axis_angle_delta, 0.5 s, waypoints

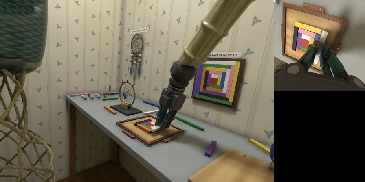R 469 -410 52, 7 25 -96, -30 -92 -26, 15. Camera -91 -620 289, 83 52 -18, 54 -84 8

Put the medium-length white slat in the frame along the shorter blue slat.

position: 0.2 0.3 -1.4; gripper: 0.0
